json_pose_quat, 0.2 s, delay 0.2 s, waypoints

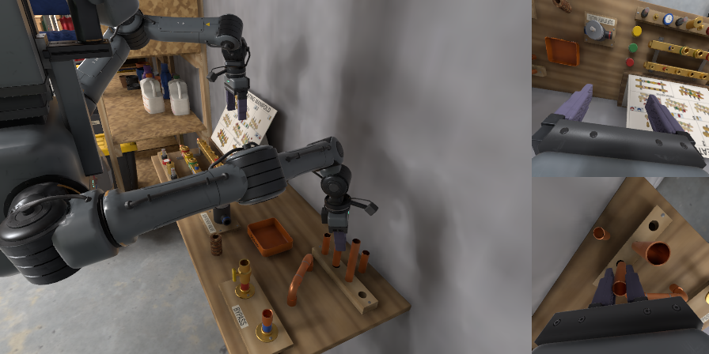R 679 -182 119, 14 -11 -98, -64 -77 0, 22. L 561 312 365, 0 0 -100, 0 100 0, 94. Base. Camera 166 -733 767, 38 77 -51, 90 -43 2
{"right": {"position": [0.679, -0.182, 0.119], "rotation": [0.030, 0.936, -0.341, 0.085], "gripper": 0.022}, "left": {"position": [0.561, 0.312, 0.365], "rotation": [0.000, 0.000, -1.000, 0.000], "gripper": 0.094}, "base": [0.000, 0.000, 0.000]}

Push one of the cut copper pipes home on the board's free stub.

{"right": {"position": [0.611, -0.209, 0.153], "rotation": [0.035, 0.919, -0.383, 0.082], "gripper": 0.000}, "left": {"position": [0.560, 0.312, 0.364]}, "base": [0.000, -0.001, 0.000]}
